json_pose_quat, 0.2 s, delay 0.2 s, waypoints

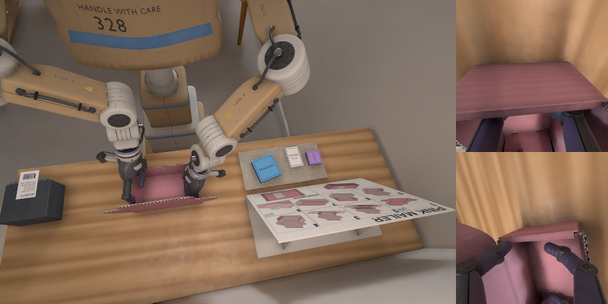R 429 -90 61, 42 -12 -90, -86 28 -44, 46, tips 0 -37 146, 0 25 146. L 436 52 17, 10 -31 -94, 100 4 9, 0, tips 0 4 144, 0 -6 144. Base. Camera 618 104 754, -37 13 -92, 16 98 7
{"right": {"position": [0.429, -0.090, 0.061], "rotation": [0.136, -0.574, 0.787, -0.178], "gripper": 0.046, "thumb": [0.000, -0.037, 0.146], "index": [0.000, 0.025, 0.146]}, "left": {"position": [0.436, 0.052, 0.017], "rotation": [0.147, 0.687, 0.707, -0.079], "gripper": 0.000, "thumb": [0.000, 0.004, 0.144], "index": [0.000, -0.006, 0.144]}, "base": [0.000, 0.000, 0.000]}

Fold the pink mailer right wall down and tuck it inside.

{"right": {"position": [0.431, -0.091, 0.061], "rotation": [0.135, -0.574, 0.788, -0.178], "gripper": 0.031, "thumb": [0.000, -0.027, 0.147], "index": [0.000, 0.031, 0.147]}, "left": {"position": [0.438, 0.051, 0.017], "rotation": [0.139, 0.688, 0.708, -0.078], "thumb": [0.000, -0.025, 0.125], "index": [0.000, 0.035, 0.114]}}
